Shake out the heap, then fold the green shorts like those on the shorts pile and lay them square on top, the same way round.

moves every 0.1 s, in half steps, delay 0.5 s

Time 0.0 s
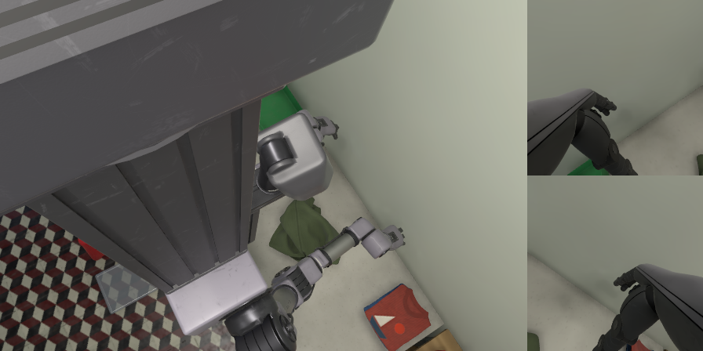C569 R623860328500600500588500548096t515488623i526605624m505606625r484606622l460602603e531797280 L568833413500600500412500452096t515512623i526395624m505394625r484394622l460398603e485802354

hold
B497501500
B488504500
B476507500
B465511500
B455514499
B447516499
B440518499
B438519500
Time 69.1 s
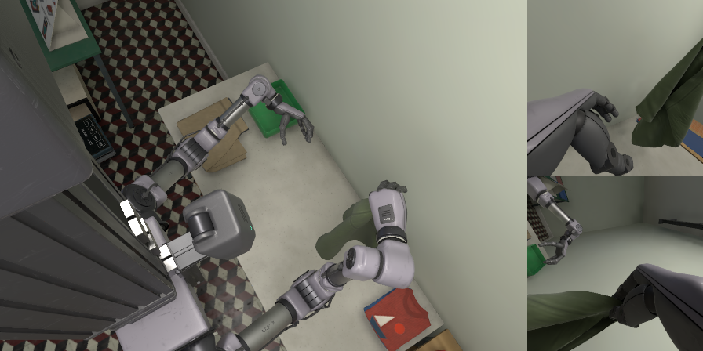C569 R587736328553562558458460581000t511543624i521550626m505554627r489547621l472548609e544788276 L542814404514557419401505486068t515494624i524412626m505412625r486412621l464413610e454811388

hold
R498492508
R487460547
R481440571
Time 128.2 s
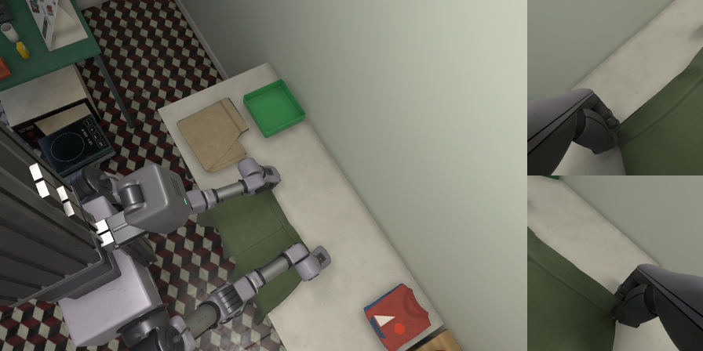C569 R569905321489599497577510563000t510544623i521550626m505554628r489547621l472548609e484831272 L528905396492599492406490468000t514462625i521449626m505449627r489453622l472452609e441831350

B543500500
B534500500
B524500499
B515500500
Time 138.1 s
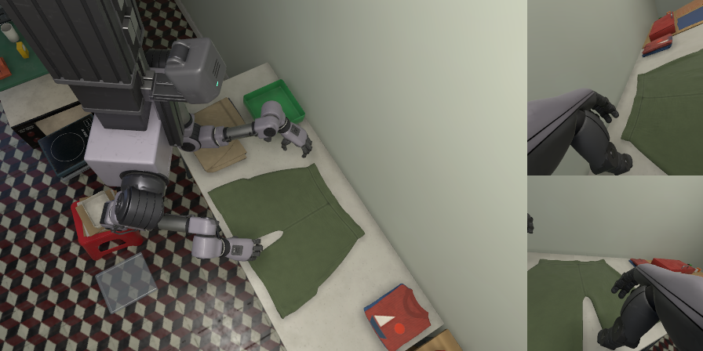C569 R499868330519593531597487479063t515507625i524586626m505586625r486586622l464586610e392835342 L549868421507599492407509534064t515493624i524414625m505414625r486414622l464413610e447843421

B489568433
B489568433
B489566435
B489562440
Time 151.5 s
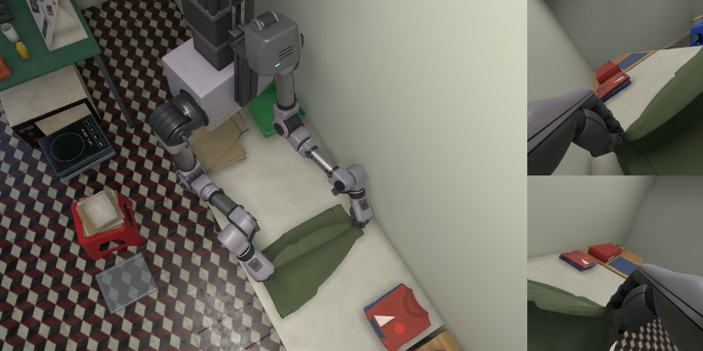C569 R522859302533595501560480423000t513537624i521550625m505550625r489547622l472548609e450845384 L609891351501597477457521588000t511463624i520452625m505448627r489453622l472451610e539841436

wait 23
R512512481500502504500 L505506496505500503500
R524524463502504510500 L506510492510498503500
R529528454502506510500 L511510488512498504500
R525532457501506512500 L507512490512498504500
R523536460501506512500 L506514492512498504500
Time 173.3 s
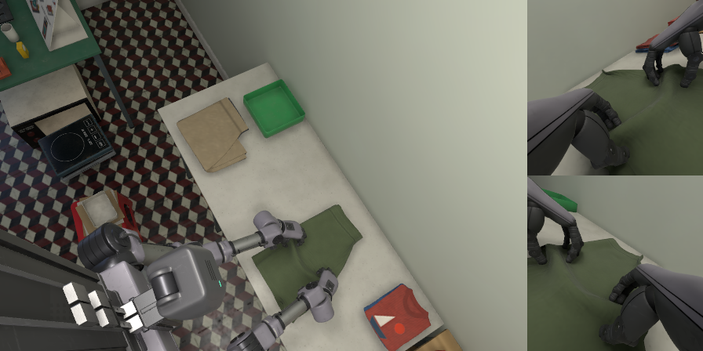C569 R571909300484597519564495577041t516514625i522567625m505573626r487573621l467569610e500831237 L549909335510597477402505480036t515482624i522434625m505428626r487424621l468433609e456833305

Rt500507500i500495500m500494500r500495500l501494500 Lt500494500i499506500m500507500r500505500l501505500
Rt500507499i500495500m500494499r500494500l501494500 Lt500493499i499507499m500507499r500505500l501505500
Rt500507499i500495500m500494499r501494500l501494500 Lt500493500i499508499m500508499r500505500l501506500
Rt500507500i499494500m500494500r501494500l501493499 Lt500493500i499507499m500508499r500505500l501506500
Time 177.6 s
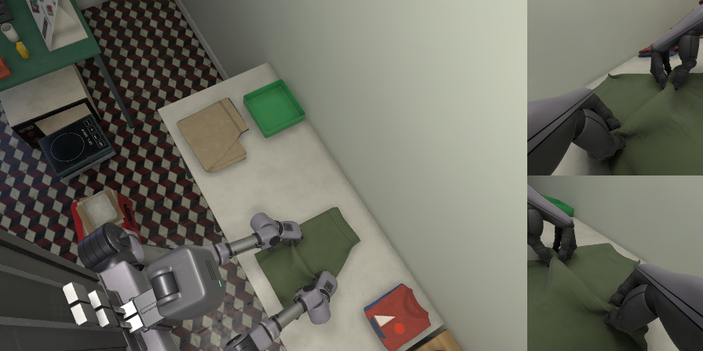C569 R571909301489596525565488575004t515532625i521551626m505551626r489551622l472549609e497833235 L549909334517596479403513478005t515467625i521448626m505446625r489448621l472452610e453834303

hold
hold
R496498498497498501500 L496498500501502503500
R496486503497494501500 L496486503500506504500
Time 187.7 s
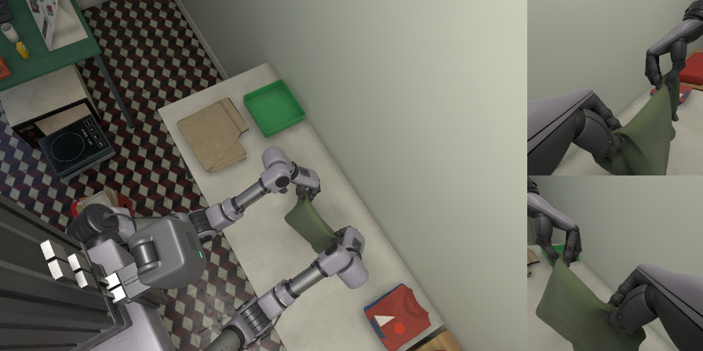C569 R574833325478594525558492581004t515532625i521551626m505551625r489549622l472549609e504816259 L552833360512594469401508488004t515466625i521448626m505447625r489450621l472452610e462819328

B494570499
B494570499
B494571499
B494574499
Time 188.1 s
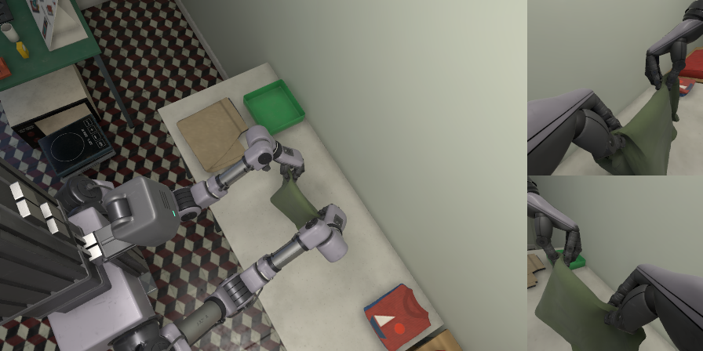C569 R560833345478594525558492581004t515532625i521551626m505551625r489549622l472549609e491816278 L538833379512594469401508488004t515466625i521448626m505447625r489450621l472452610e450819347

B494574499
B493575499
B493573499
B494571499
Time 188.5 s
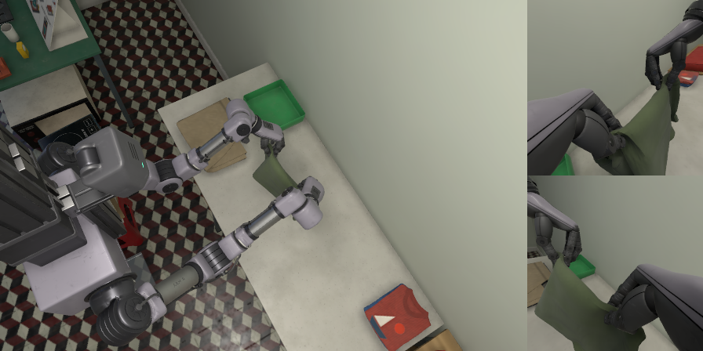C569 R544833369478594525558492581004t515532625i521551626m505551625r489549622l472549609e475816302 L522833403512594469401509489004t515466625i521448626m505447625r489450621l472452610e433819371

B495569499
B495567499
B494565499
B495559499
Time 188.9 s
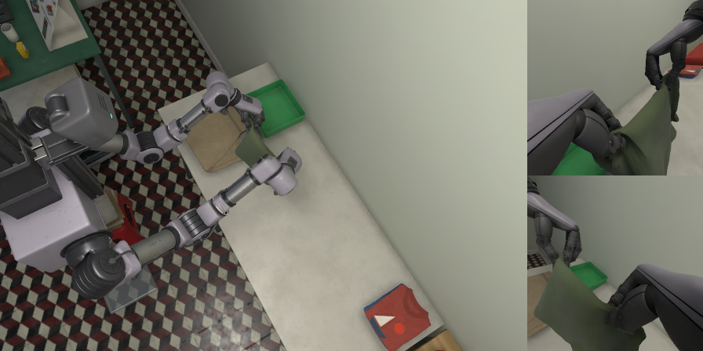C569 R526833395478594525558492581004t515532625i521551626m505551625r489549622l472549609e457816328 L504832430512594469401508489004t515466625i521448626m505447625r489450621l472452610e416819397

B495556499
B496551499
B496546499
B497539500
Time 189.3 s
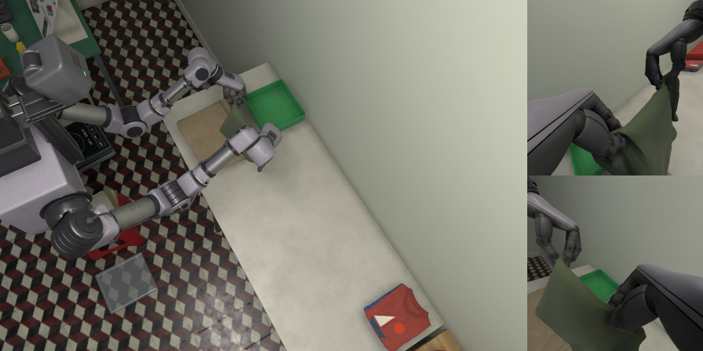C569 R510833419478594525559492581004t515532625i521551626m505551625r489549622l472549609e441816352 L488832454511594469401508489004t515466625i521448626m505447625r489450621l472452610e399819422

B497534500
B497527500
B498522499
L500500500 B499515499
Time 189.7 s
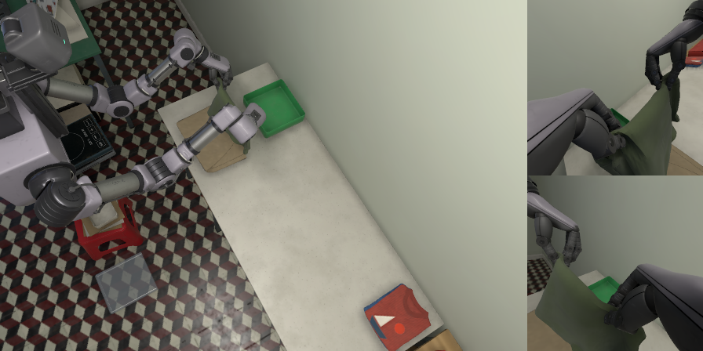C569 R497833438478594525559492580004t515532625i521551626m505551625r489549622l472549609e427816372 L475833472511594469401508489004t515466625i521448626m505447625r489450621l472452610e386819442

B499508500
hold
hold
hold
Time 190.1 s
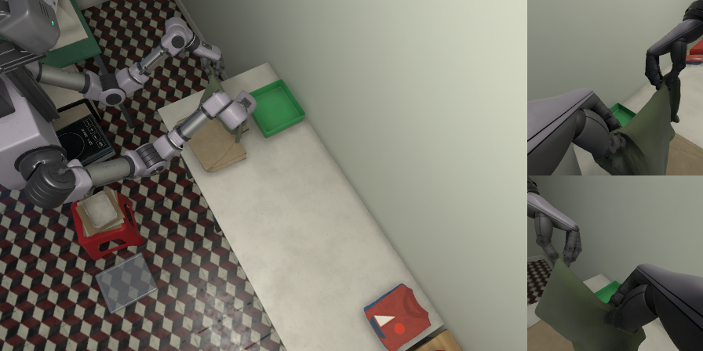C569 R490833449478594525559492580004t515532625i521551626m505551625r489549622l472549609e419816384 L468833483511594469401508489004t515466625i521448626m505447625r489450621l472452610e378819454

hold
hold
R500500500 L500500500
hold
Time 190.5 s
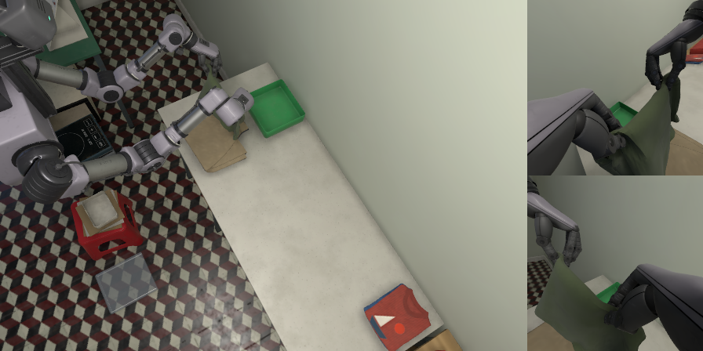C569 R488833451478594525559492580004t515532625i521551626m505551625r489549622l472549609e416816388 L466833486511594469401508490004t515466625i521448626m505447625r489450621l472452610e375819457

hold
hold
hold
hold
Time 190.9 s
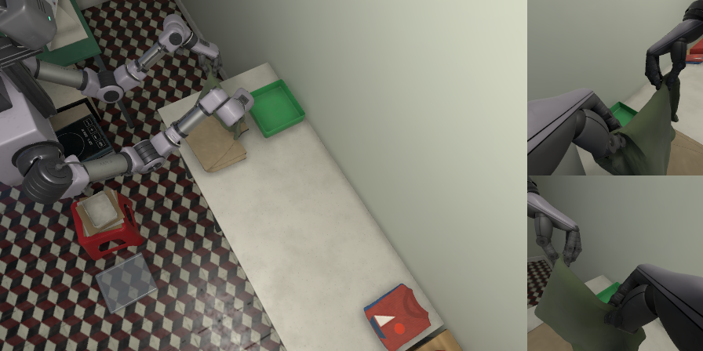C569 R488833451478594525559492580004t515532625i521551626m505551625r489549622l472549609e416816388 L466833486511594469401508490004t515466625i521448626m505447625r489450621l472452610e375819457

hold
hold
hold
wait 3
R508500502503500495500 L507500504503500495500
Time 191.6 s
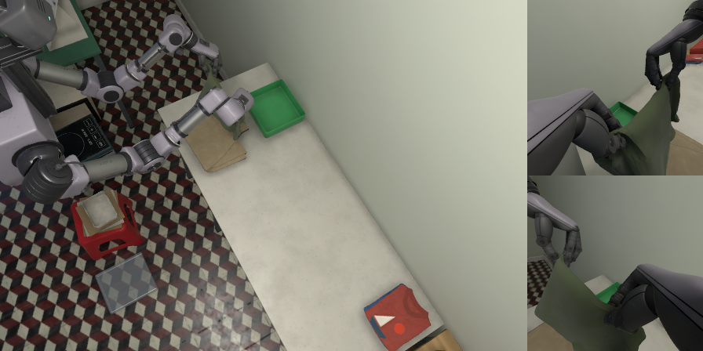C569 R488833451478594525559492580004t515532625i521551626m505551625r489549622l472549609e416816388 L466833486511594469401508490004t515466625i521448626m505447625r489450621l472452610e375819457

R515500506506502488500 L512500506506498488500
R517502507508502484500 L514502507510498485500
R517502507510500485500 L514502507510496485500
R517502507509500487500 L516502508509496487500
R518502505508502484500 L516502508507498486500
R518502505508502484500 L516502508508498484500
R517504507508502484500 L514502507510498485500
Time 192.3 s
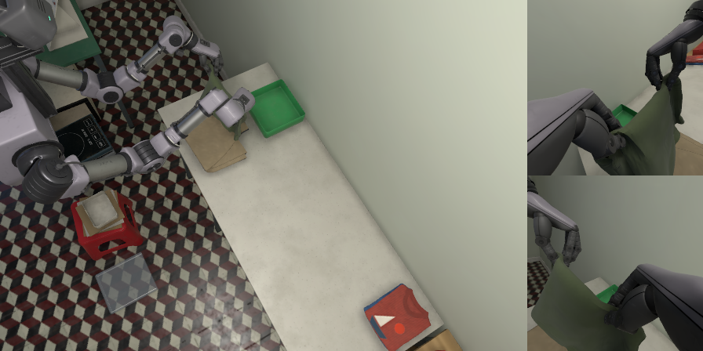C569 R490833452484595528559486580004t515532625i521551626m505551625r489549622l472549609e416817387 L468833486517594472402514489004t515466625i521448626m505447625r489450621l472452610e375820457

R518504505508502484500 L515502506510498485500
R517504507510502485500 L516502508509498487500
R517502507509502487500 L516504508509496487500
R518502505507500486500 L516502508508496484500
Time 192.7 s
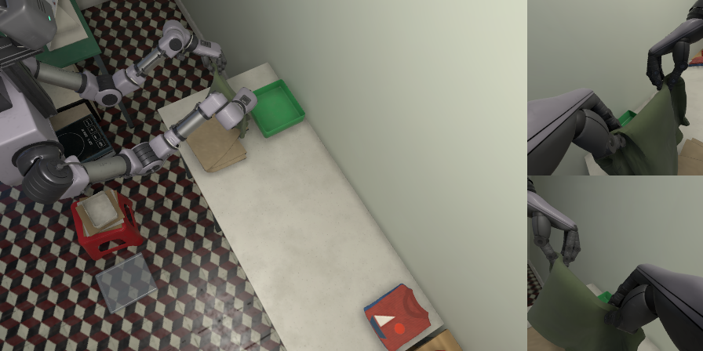C569 R494833454494594535557475578004t515532625i521552626m505551626r489549622l472549609e414819386 L472834488527594478404525488004t515466625i521448626m505447625r489450621l472452610e373821455

R520502506508500484500 L514504507508498484500
R517504507510502485500 L513502509509498487500
L508500506506498492500
hold
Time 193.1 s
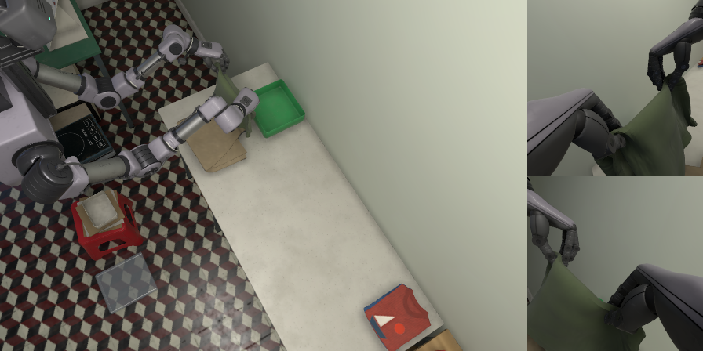C569 R498834456505591541555464575004t515532625i521552626m505552626r489549622l472549609e413820385 L476834490537592485407536489004t515466625i521448626m505447625r489450621l472452610e372823453

L500500500
hold
hold
hold
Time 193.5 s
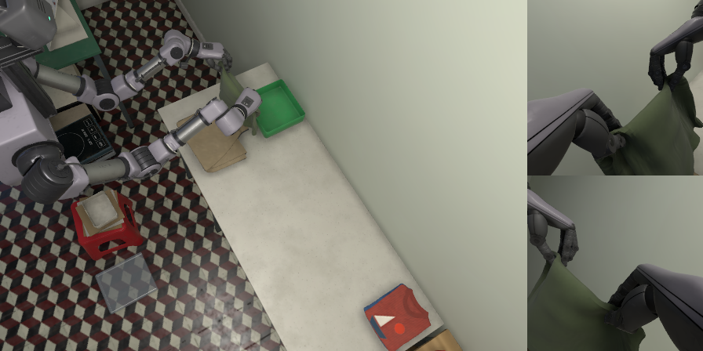C569 R502835457514588546551454572004t515533625i521552626m505552626r489549622l472549609e413821384 L479835492547588491412546489004t515466625i521447626m505447625r489450621l472452610e371824452

hold
hold
hold
hold
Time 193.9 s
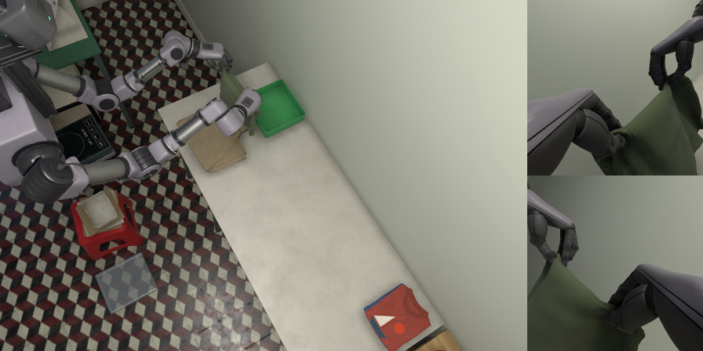C569 R502835457515587546551453572004t515533625i521552626m505552626r489549622l472549609e412822384 L479835492547588491412546489004t515466625i521447626m505447625r489450621l472452610e371824451

hold
hold
hold
hold
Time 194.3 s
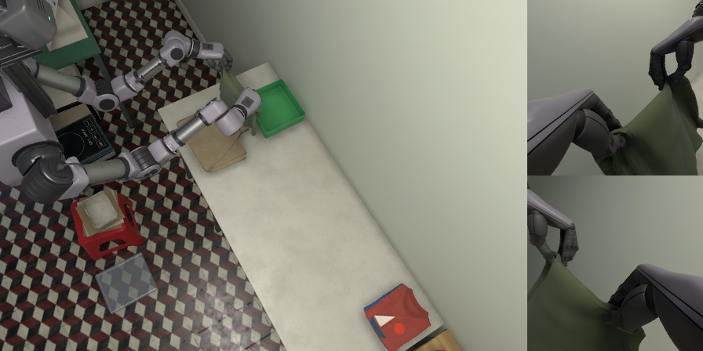C569 R502835457515587546551453572004t515533625i521552626m505552626r489549622l472549609e412822384 L479835492547588491412546489004t515466625i521447626m505447625r489450621l472452610e371824451

hold
hold
hold
hold
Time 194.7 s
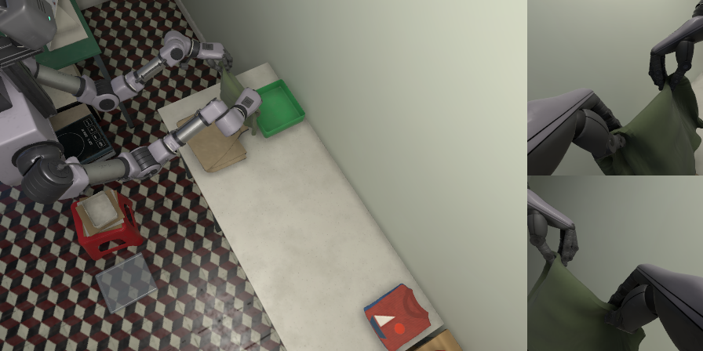C569 R502835457515587546551453572004t515533625i521552626m505552626r489549622l472549609e412822384 L479835492547588491412546489004t515466625i521447626m505447625r489450621l472452610e371824451

hold
hold
hold
hold
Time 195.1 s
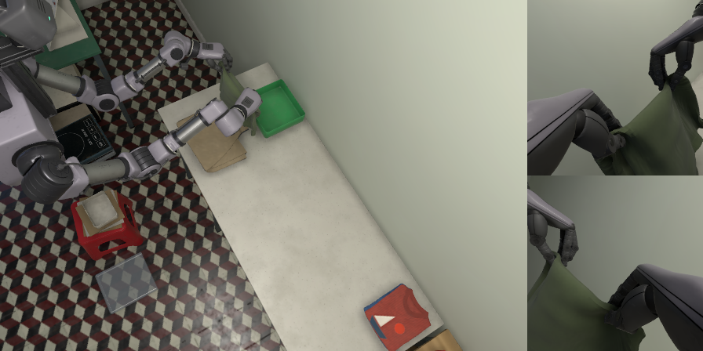C569 R502835457515587546551453572004t515533625i521552626m505552626r489549622l472549609e412822384 L479835492547588491412546489004t515466625i521447626m505447625r489450621l472452610e371824451

hold
hold
hold
hold
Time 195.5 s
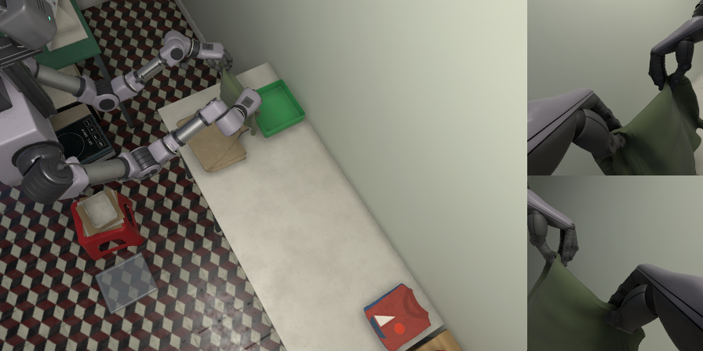C569 R502835457515587546551453572004t515533625i521552626m505552626r489549622l472549609e412822384 L479835492547588491412546489004t515466625i521447626m505447625r489450621l472452610e371824451

hold
hold
hold
hold
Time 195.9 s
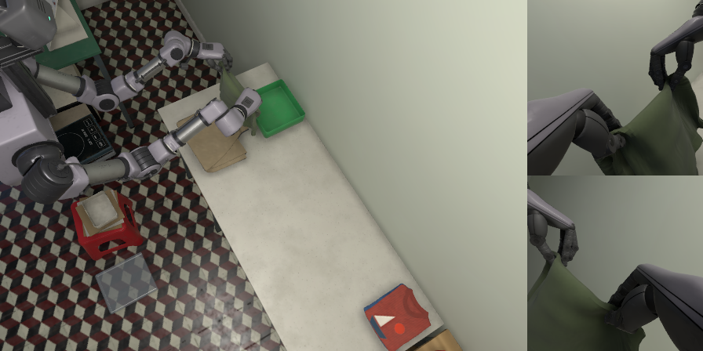C569 R502835457515587546551453572004t515533625i521552626m505552626r489549622l472549609e412822384 L479835492547588491412546489004t515466625i521447626m505447625r489450621l472452610e371824451

hold
hold
hold
hold
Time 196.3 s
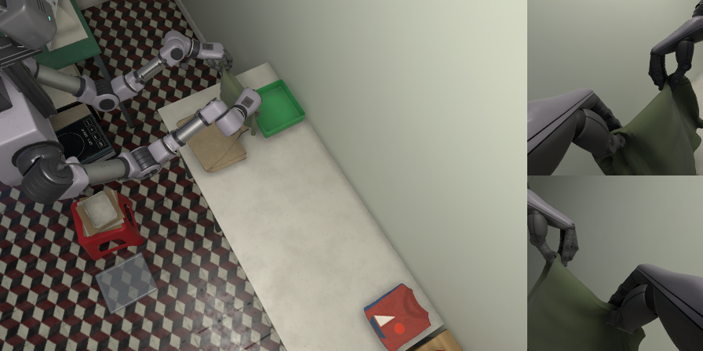C569 R502835457515587546551453572004t515533625i521552626m505552626r489549622l472549609e412822384 L479835492547588491412546489004t515466625i521447626m505447625r489450621l472452610e371824451

hold
hold
R502500501501500498500 L499500502501500498500
R504502502504498493500 L501502503504502493500
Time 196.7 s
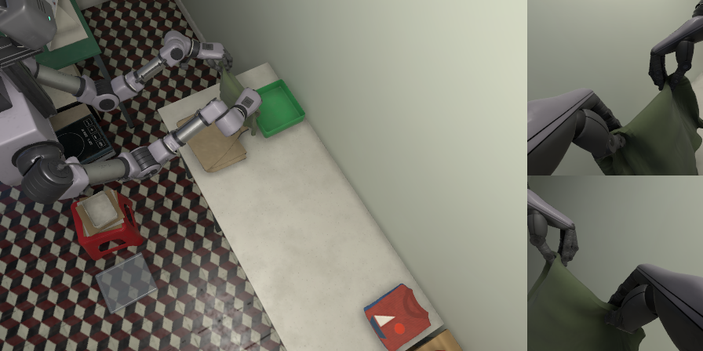C569 R502835457515587546551453572004t515533625i521552626m505552626r489549622l472549609e412822384 L479835492547588491412546489004t515466625i521447626m505447625r489450621l472452610e371824451

R504506502508498489500 L503504504505502487500
R504508500511498488500 L504506505507502483500
R504506500512498486500 L504506505507502483500
R506506501512498486500 L505506503508502484500
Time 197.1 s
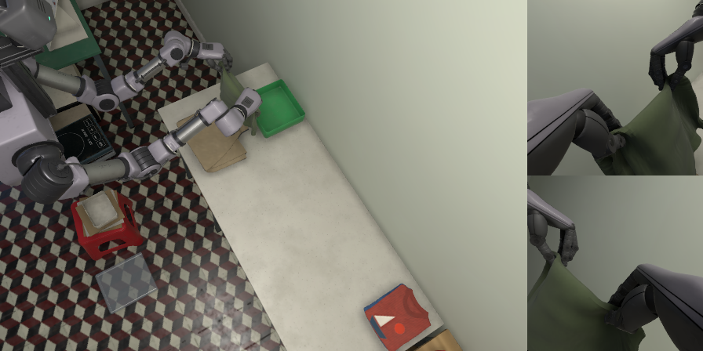C569 R502835457515587546551453572004t515533625i521552626m505552626r489549622l472549609e412822384 L479835492547588492412547489004t515466625i521447626m505447625r489450621l472452610e371824451

R504508502510498485500 L503506504508502484500
R497514496507500490500 L496514500506502489500
R489522492505500494500 L488522494504500493500
R485528490503500495500 L484526492503500495500
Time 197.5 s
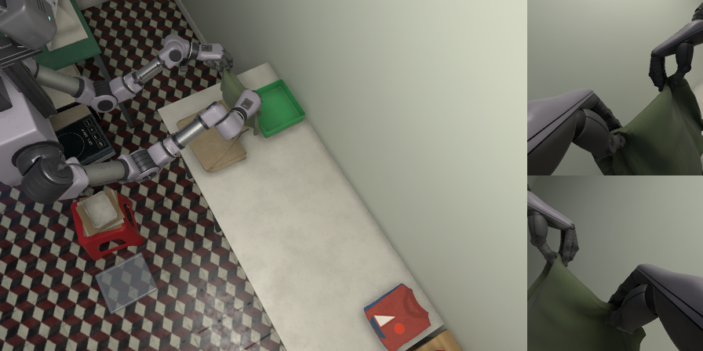C569 R503836458521583552546445570004t515533625i521552626m505552626r489549622l472549609e412823382 L481836492556583494417555492004t515466625i521447626m505447625r489450621l472452610e369826451

R485528490502500496500 L484526492502500496500
R486524493502500496500 L485524494502500496500
R485520490 L484522492
R485520490 L482520491
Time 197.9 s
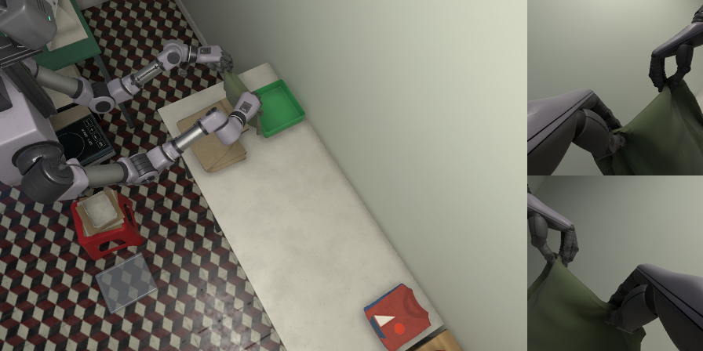C569 R503838458527577557541437566004t515533625i521552626m505552626r489549622l472549609e410826380 L481838493563578497422563496004t515466625i521447626m505447625r489450621l472452610e366828451

R484520492 L484518492
R486518493501500498500 L486518493501500498500
R485520490 L484520492
R485520490 L484522492
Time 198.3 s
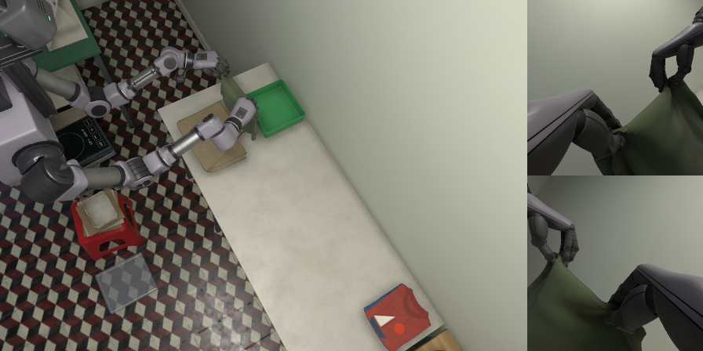C569 R500844456529576558539435565004t516533625i521552626m505552626r489549622l472549609e406829377 L477844491565576498424565497004t515466625i521447626m505447625r489450621l472452610e361832449

R487518491 L486518493
R491510495 L491510495
R496504498501500498500
hold
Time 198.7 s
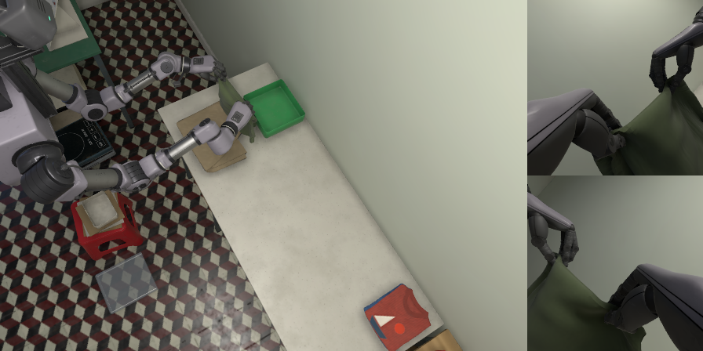C569 R497848454530575558539434565004t516533625i521552626m505552626r489549622l472549609e402832375 L474848489566575499425565497004t515466625i521447626m505447625r489450621l472452610e358834447

hold
hold
hold
R503498499
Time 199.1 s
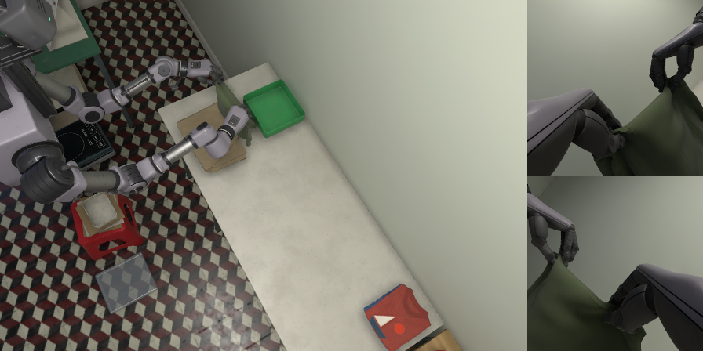C569 R494851453530575559538434565004t516533625i521552626m505552626r489549622l472549609e399834374 L472851487566575499425566497004t515466625i521447626m505447625r489450621l472452610e355836445

hold
hold
L499500502
hold
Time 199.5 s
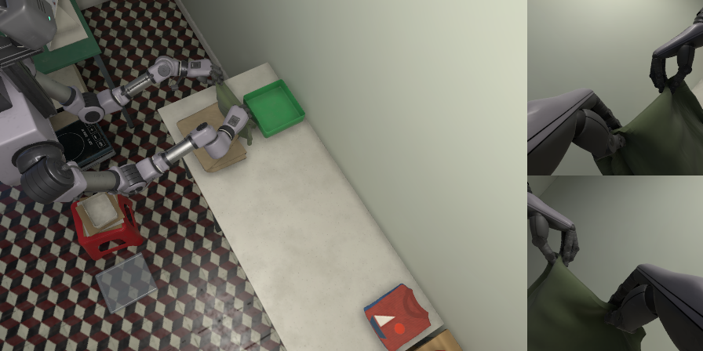C569 R494851453530575559538434565004t516533625i521552626m505552626r489549622l472549609e399834374 L472851487566575499425566497004t515466625i521447626m505447625r489450621l472452610e355836445

hold
hold
hold
hold
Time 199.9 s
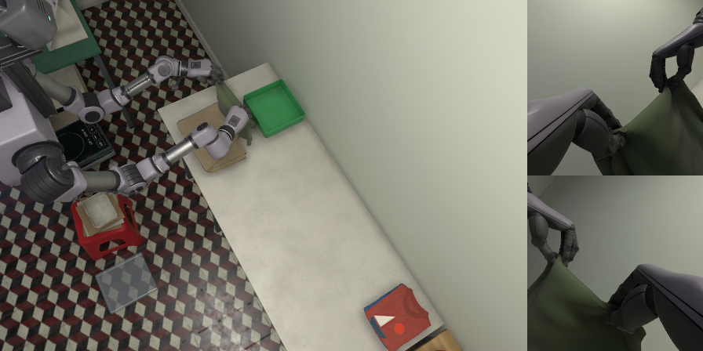C569 R494851453530575559538434565004t516533625i521552626m505552626r489549622l472549609e399834374 L472851487566575499425566497004t515466625i521447626m505447625r489450621l472452610e355836445

R495514497 L495514497501500498500
R489528494501500498500 L491528495502500496500
R487536491502500496500 L488536494502500496500
R490534493 L488534494
R492534494502500496500 L489534494502500496500
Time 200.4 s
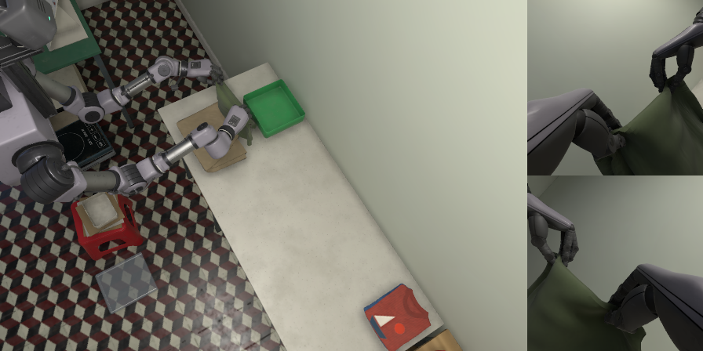C569 R494851453530575559538434565004t516533625i521552626m505552626r489549622l472549609e399834374 L472851487566575499425566497004t515466625i521447626m505447625r489450621l472452610e355836445

R488534494 L487534495
R482532491501500498500 L481532493
R478528486 L477528488
R476528485 L476526485
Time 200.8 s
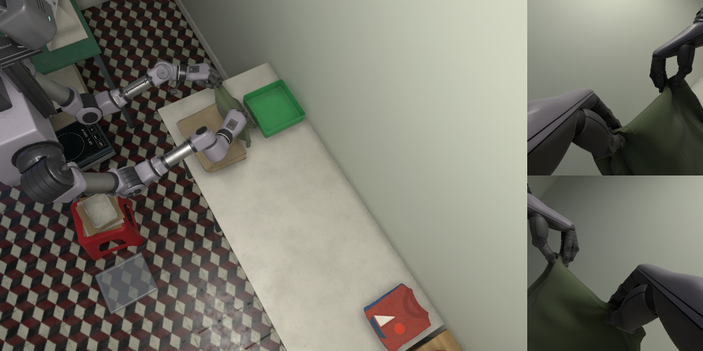C569 R492857452531574559537433564004t516533625i521552626m505552626r489549622l472549609e398835372 L470857486567574499426567497004t515466625i521447626m505447625r489450621l472452610e352837445

R476528485 L476528485
R476524485 L475526487
R476522485 L475522487
R476522485 L475520487
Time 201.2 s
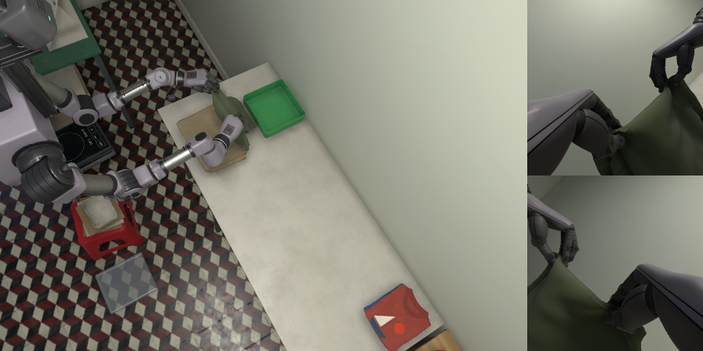C569 R489864450532573560536432564004t516533625i521552626m505552626r489549621l472549609e395837369 L467864485568573500427568498004t515466625i521447626m505447625r489450621l472452610e348839444

R478522486 L477520488
R478520486 L477520488
R479518489 L479518489
R486512493 L485512494
